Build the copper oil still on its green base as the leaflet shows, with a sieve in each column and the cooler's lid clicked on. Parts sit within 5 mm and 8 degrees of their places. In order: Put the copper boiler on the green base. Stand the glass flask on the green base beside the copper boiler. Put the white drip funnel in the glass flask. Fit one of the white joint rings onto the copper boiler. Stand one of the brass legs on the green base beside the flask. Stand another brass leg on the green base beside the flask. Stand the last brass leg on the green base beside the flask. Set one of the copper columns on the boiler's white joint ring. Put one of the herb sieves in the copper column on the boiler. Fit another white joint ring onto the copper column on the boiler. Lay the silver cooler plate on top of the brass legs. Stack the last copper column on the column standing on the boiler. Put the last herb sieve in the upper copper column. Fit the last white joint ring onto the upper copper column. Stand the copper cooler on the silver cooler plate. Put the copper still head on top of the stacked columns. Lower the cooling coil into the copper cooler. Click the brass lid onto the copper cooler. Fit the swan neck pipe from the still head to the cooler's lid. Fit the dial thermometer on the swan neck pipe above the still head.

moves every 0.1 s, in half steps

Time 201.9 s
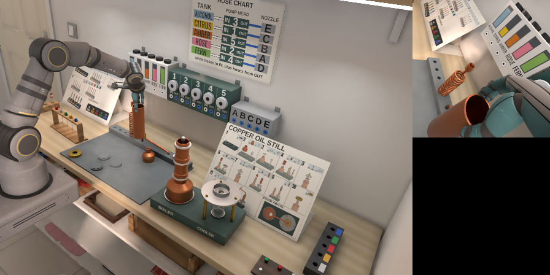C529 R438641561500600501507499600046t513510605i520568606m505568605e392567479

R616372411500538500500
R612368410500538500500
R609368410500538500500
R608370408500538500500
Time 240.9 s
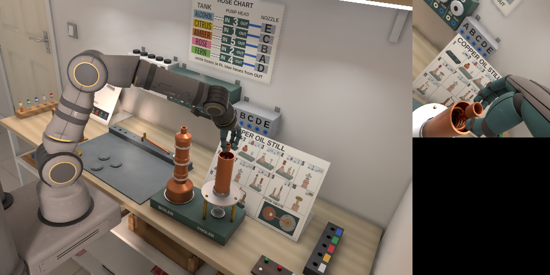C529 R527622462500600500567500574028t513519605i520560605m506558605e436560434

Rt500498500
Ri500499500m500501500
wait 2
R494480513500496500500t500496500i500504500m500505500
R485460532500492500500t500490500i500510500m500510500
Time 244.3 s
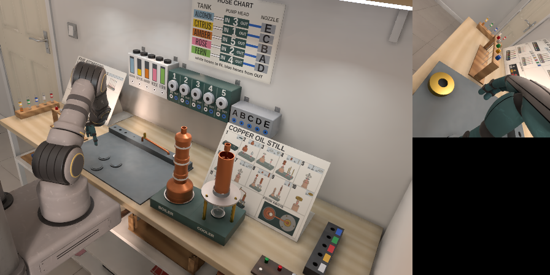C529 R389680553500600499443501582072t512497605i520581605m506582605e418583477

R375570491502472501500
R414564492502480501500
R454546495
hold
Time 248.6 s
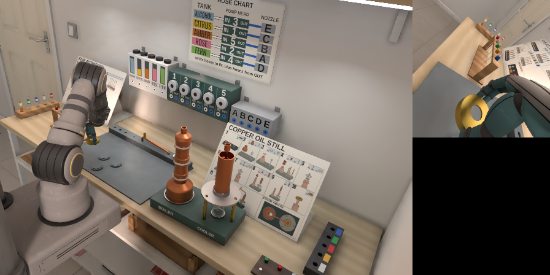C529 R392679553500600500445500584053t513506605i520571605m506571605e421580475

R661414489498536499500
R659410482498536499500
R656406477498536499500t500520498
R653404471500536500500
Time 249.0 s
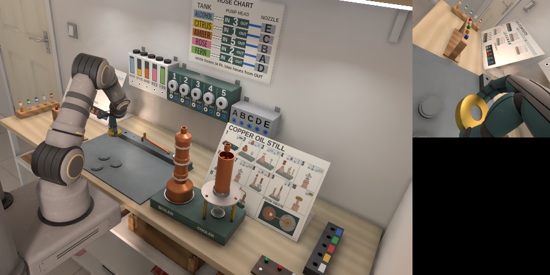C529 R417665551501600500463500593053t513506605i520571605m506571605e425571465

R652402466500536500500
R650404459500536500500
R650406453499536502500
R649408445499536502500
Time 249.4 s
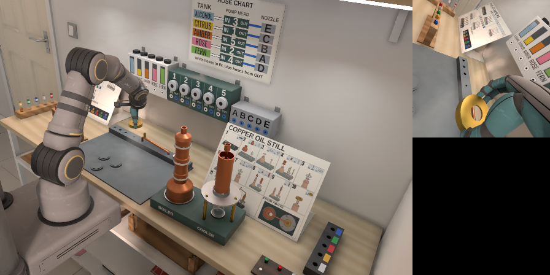C529 R438652547500600500479500598053t512506605i520571605m506571605e426565456

R647410438498536499500
R647416429498536499500
R645420422498538499500
R643426412500538500500
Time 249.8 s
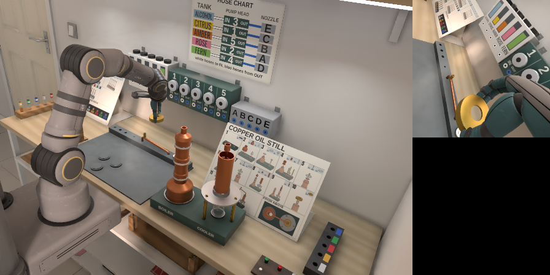C529 R464636535500600500502500600053t512506605i520571605m506571605e427561448

R641430405500538500500
R636436396500538500500
R633440390498540499500
R627444382498540499500
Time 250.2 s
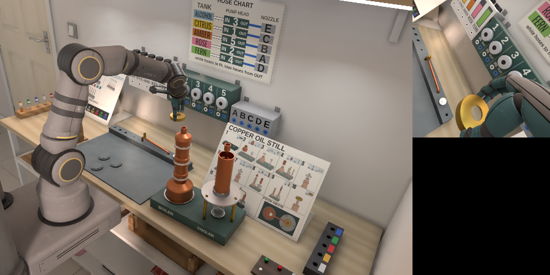C529 R485626520500600500523500597053t512506605i520571605m506571605e428559441

R622448376498540499500
R617452369500540500500
R614454363500540500500
R607454360500540500500
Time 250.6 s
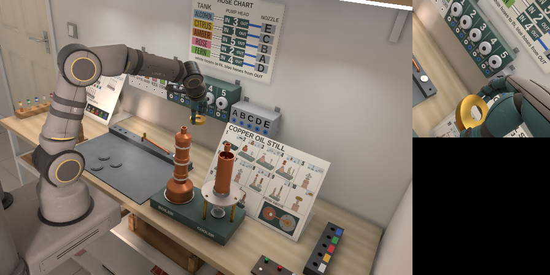C529 R502619502500600500541500591053t512506605i520571605m506571605e429558437

R601454354499540502500
R594454353498540499500
R587460355498540499500
R571478373498534499500
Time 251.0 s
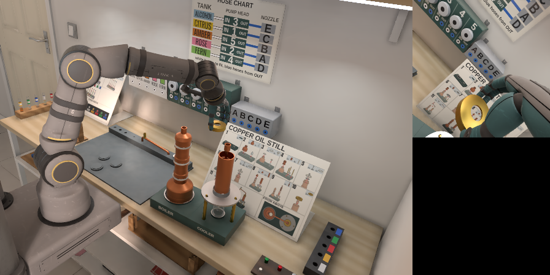C529 R520611477500600500562500578053t512506605i520571605m506571605e431558433

R555500397500528500500
R535528432e513506503
R520546462500510500500
R509542484
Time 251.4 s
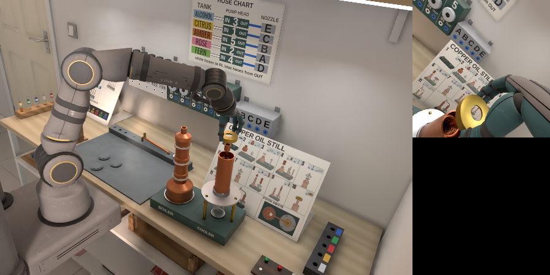C529 R527613463500600500571500570053t512506605i520571605m506571605e433559433

hold
hold
hold
hold
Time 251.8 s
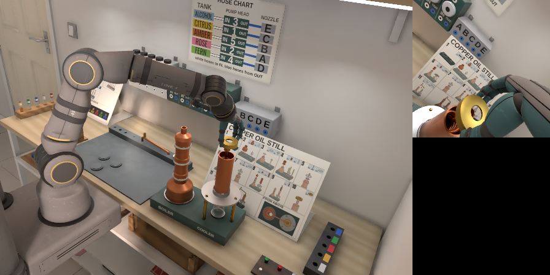C529 R527616463500600500572500570053t512506605i520571605m506571605e433559434

hold
hold
R499500502
hold
hold
R500500503
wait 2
R500502500
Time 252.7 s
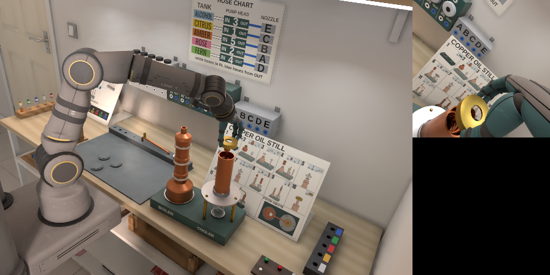C529 R527617463500600500572500570053t512506605i520571605m506571605e433559434

R499506502
R497510503
R499512504
R500512503t502520498
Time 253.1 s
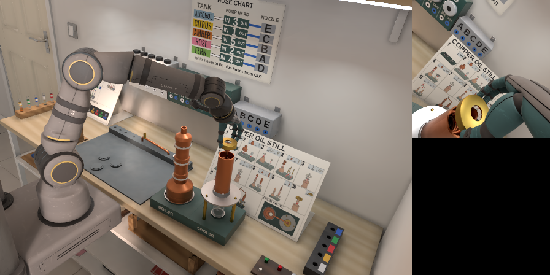C529 R526618463500600500572500570053t512506605i520571605m506571605e433559434

R500512500499500502500
R501512498
R500514500
R500512500
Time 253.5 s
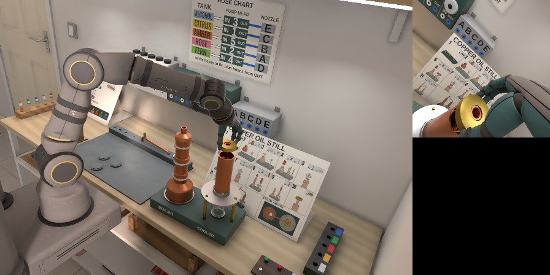C529 R526620463500600499572501570053t512506605i520571605m506571605e433560434

hold
hold
hold
hold
R503508500
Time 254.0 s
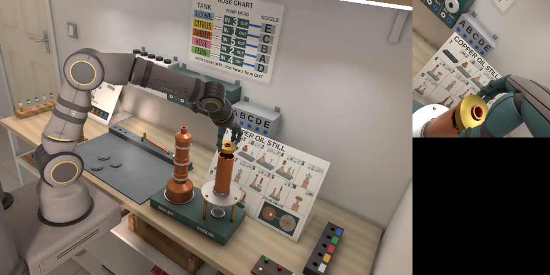C529 R526621463500600499572501570053t512506605i520571605m506571605e434560434

R503518500501500498500
R504526498
R503526500503500500500
R503520500
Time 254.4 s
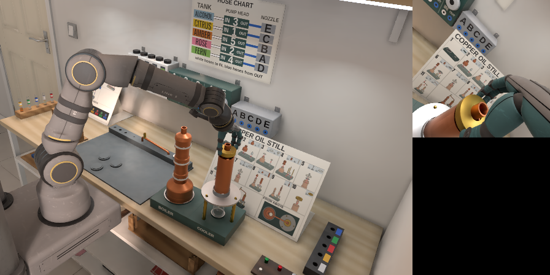C529 R527625463500600500572500570053t512506605i520571605m506571605e434560434

hold
R500504500
hold
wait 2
R502502501
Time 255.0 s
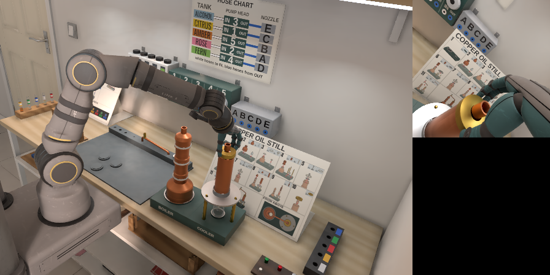C529 R527626463500600500572500570053t512506605i520571605m506571605e435560434

R502506501
R502510501
R500512500
R500514500
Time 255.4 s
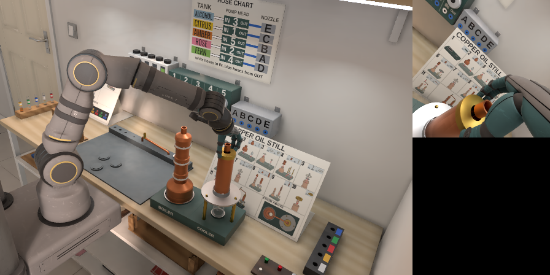C529 R527627463500600500572500570053t512506605i520571605m506571605e435560434

R500514500
R500514500
R500512500
R500512500
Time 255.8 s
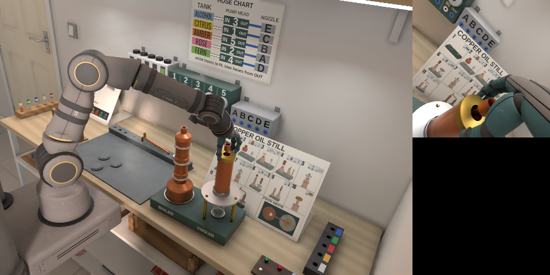C529 R527629463500600501572500570053t512506605i520571605m506571605e436560435

R500514500
R502518501499500502500
R502522501
R502522501
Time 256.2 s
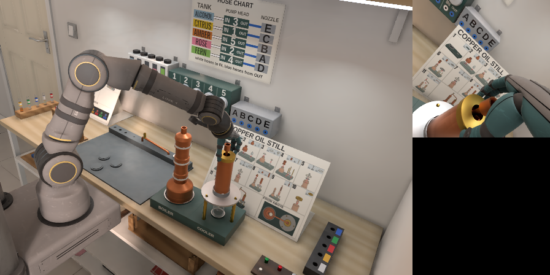C529 R527630463500600500572500570053t512506605i520570605m506571605e436561435

hold
hold
R502500501500500500500
hold
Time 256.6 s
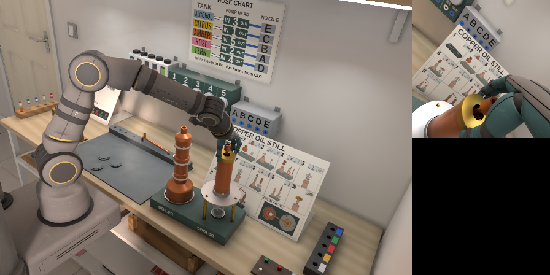C529 R527630463500600500572500570053t512505605i520570605m506571605e436561435

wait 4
Rt501520498i499491499m500492499
R500502500499500502500t500509500i500496500m500496500
Rt500499500i500501500m500499500
Rm500501500
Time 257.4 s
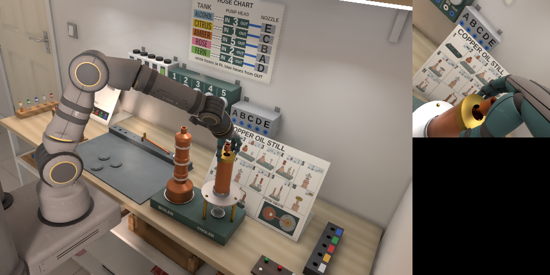C529 R527630463500600500572500570056t512503605i520572605m505572605e436561435

Rt500499500i500502500m500502500
R500502500t500498500i500502500m500502500
Rt500497500i500503500m500503500
Rt500493500i500508500m500507500
Rt500496500
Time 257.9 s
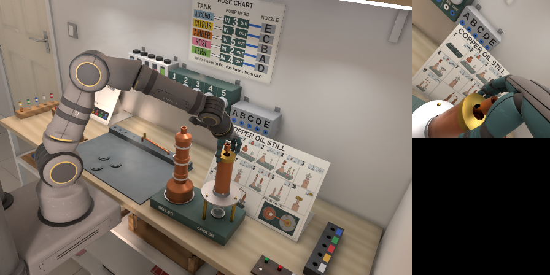C529 R527631463500600500572500570063t512500605i521576605m506576605e436561435

hold
hold
hold
R500470503t501503500i499496500m500496500
R499440507t501508500i499490500m500490500
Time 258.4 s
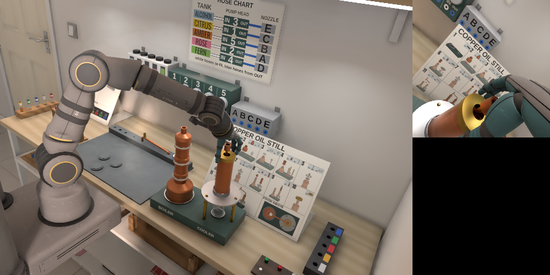C529 R527630463500600500572500570069t512499605i520580605m506579605e436561435

R493414520t500512500i500487500m500488500
R487414536502498501500t500511500i500487500m500488500
R477442565t500511500i500488500m500488500
R468480594502496501500t500510500i500495500m500490500
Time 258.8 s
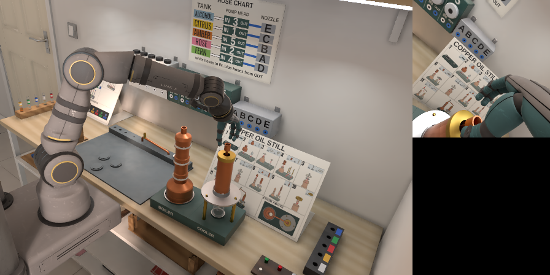C529 R525618468500600500571500570042t513511605i520565605m506565605e433559434

R455514625502494501500t500509500i500495500m500496500
R445532645503494503500t500500499i500499500
R433530659503492503500t501506498i500494499m500496499
R425520665505492504500t500500499i500499500m500500501
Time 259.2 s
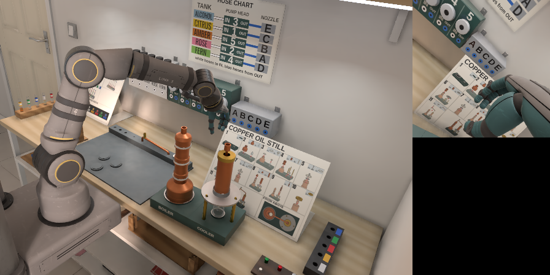C529 R517620489498600501569500572030t513517604i520560605m506560605e431560438

R416510666503492503500t500507499i500497499m500497499
R410510663503494503500t500499501i500500501m500500501
R407524658503494503500t500501500i500499500m500498499
R405544651505494504500t501508499i499496500m500495499
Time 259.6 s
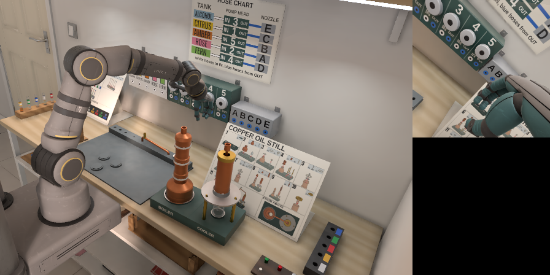C529 R504623515497600502566501575026t513520604i520558605m506558605e429561445

R406568641505492504500t500500501i500501500m500501500
R407590631i500501500
R409608620503494503500
R410618612503494503500
